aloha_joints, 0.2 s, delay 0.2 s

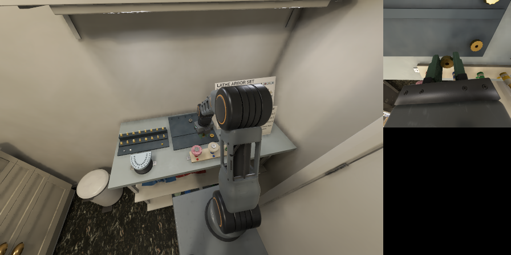R joints 5 22 116 0 42 -15, 463 -33 69, 0 0 -100, 18 -98 0, 26. Torso joints 488. Base. Camera 16 148 664, 65 -16 -75, -24 -97 0
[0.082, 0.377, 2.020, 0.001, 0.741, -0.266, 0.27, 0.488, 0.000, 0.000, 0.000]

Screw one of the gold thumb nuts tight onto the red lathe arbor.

[0.041, 0.252, 2.117, 0.002, 0.767, -0.510, 0.00, 0.488, 0.000, 0.000, 0.000]
